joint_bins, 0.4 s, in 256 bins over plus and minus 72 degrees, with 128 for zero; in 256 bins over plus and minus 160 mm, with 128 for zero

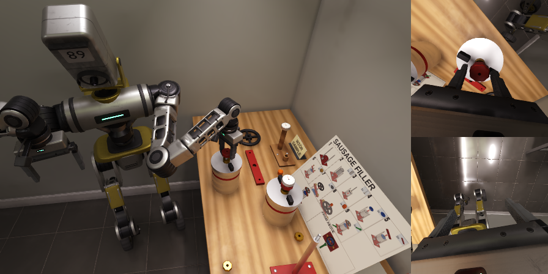R joints 136 50 -99 123 -51 97 -107, 295 -171 362, 0 0 -100, 0 -100 0, 110. L joints 72 -24 65 132 -88 -114 2, 278 380 208, 1 0 -100, -97 -26 -2, 53. Torso joints 384. Base. Camera 864 66 891, -69 26 -67, 37 93 -1

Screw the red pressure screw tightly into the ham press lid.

128 128 128 128 128 128 128 255 126 128 126 128 128 127 213 123 128 128 128 128
